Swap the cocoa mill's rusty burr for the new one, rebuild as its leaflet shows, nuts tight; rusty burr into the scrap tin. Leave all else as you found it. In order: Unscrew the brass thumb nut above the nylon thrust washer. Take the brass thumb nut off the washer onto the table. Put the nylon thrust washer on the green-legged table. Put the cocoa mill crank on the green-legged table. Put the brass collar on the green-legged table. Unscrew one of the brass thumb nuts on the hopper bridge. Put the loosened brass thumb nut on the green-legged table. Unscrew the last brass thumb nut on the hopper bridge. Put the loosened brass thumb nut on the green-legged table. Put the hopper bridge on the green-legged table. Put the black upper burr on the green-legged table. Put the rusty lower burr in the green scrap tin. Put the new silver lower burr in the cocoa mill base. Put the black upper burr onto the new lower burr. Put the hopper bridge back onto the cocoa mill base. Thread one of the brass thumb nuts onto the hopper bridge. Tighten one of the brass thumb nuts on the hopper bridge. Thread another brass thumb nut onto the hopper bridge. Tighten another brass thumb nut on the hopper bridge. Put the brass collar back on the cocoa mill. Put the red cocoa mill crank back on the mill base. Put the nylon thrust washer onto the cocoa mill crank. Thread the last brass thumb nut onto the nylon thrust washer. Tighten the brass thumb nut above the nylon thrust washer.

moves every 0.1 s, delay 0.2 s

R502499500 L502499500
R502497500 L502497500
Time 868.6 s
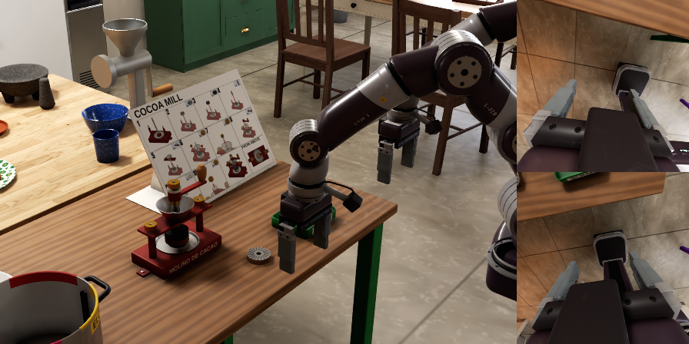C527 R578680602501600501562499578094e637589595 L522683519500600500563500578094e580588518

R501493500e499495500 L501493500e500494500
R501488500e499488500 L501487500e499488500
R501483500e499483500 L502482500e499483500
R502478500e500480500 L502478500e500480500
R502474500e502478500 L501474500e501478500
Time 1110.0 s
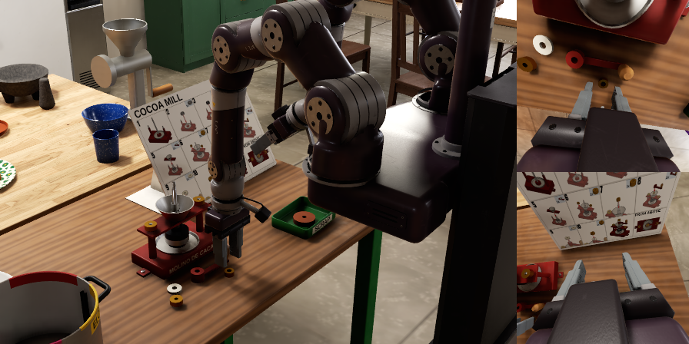C527 R503686652443570542559500581070e545578620 L483722574500600500562500578038e492595564

hold
L501508499
L501516499
L501518500
L501516500
L501511499
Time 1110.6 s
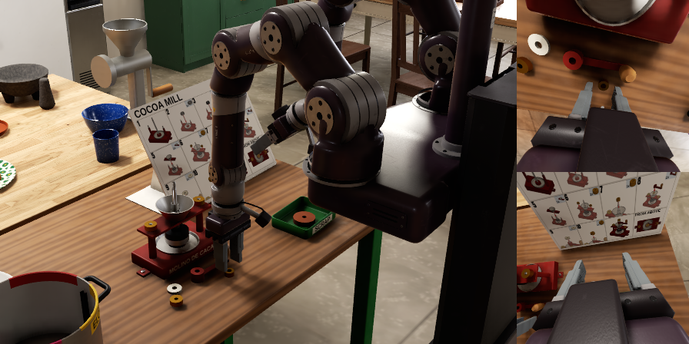C527 R503686652443570542559500581070e545578620 L483725574500600499563501578038e492599565

L501505499
L501502499
hold
hold
hold
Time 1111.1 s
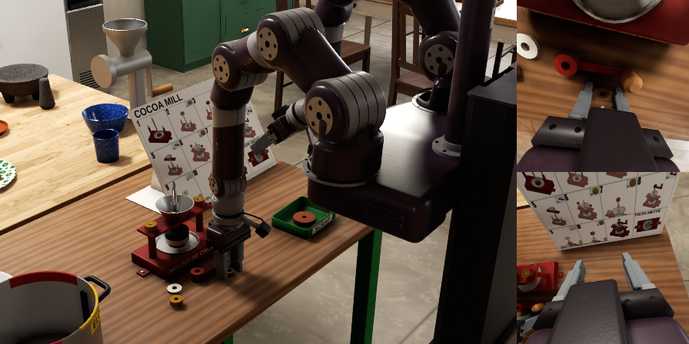C527 R503686652443570542559500581070e545578620 L484731574500600499563501578038e492605565

L500499500500500501474
hold
hold
hold
hold
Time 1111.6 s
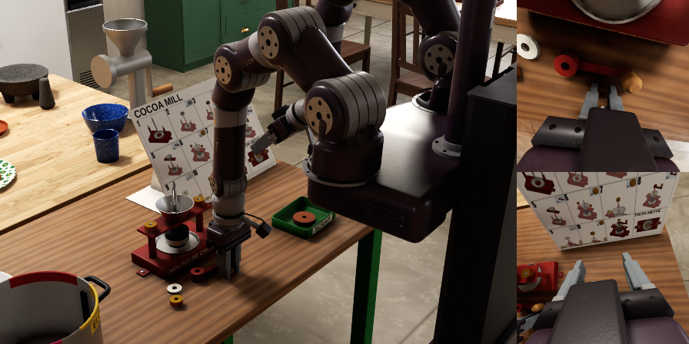C527 R503686652443570542559500581070e545578620 L483731574499600499563501578021e493605564

hold
L501489499
L500478499
L497467501
L493459503
L488456507
L483456510
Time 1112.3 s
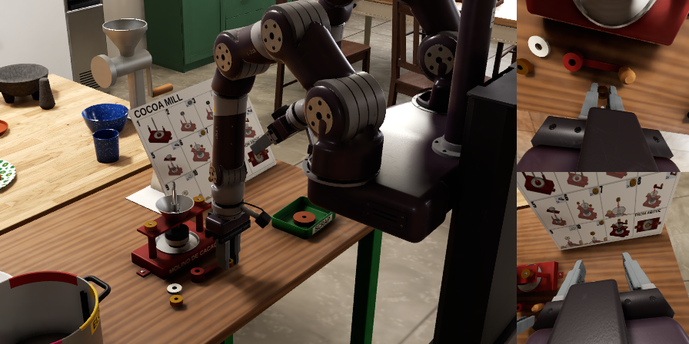C527 R503686652443570542559500581070e545578620 L483722575499600500563501578021e493596564

L479458513
L476460514
L475460515
L474461516
L472465518
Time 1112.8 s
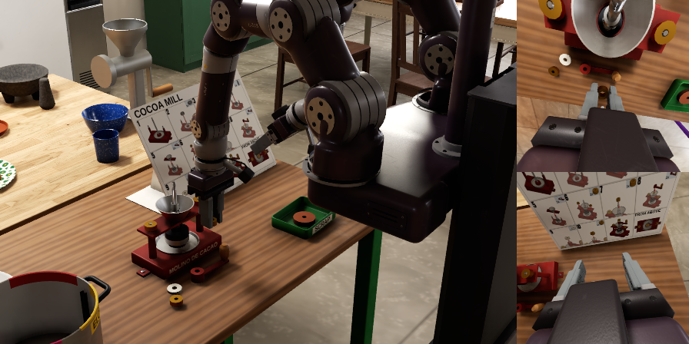C527 R503686652443570542559500581070e545578620 L472699580499600500563501578021e492577560

L472471519
L475480518
L478487517
L483493513
L489496509501500500500
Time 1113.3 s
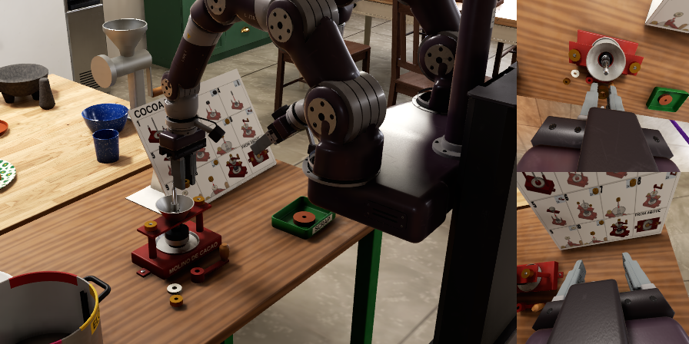C527 R503686652443570542559500581070e545578620 L457682590499600499563501578020e489571559

L495498504
hold
hold
hold
hold
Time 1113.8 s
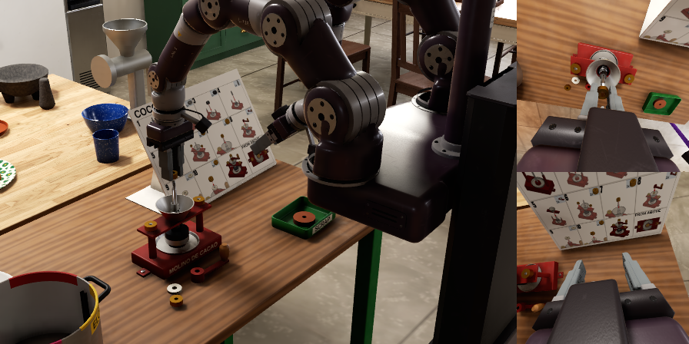C527 R503686652443570542559500581070e545578620 L451681595500600500563500578020e487574560

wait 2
L501500499
L502502499
L502504499
L502504499
L501504499
